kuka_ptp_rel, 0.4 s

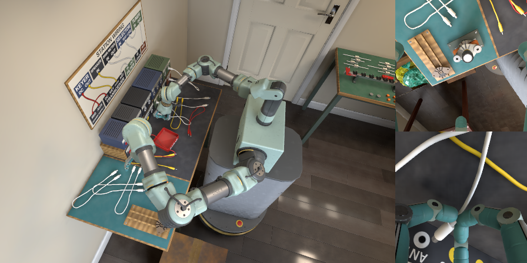R joints 84 35 -96 98 98 -91 -2, 565 -171 17, 24 -1 -97, -8 100 -3, 1, tips 0 -13 132, 1 2 131, -9 5 131. L joints 120 49 -93 98 -118 136 -89, 458 282 310, 0 0 -100, 0 -100 0, 142, tips 0 82 147, 71 -41 147, -71 -41 147. Torso joints 263. Base. Camera 201 659 1190, 9 -55 -83, -97 -23 5

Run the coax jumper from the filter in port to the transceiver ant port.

R: PTP_REL {A1 -0.41, A2 -0.46, A3 0.22, A4 -1.62, A5 -0.21, A6 0.48, A7 -1.29}
R: GRIP(0.0)
R: SET_index({index_x 0.9, index_y 0.1, index_z 1.0})
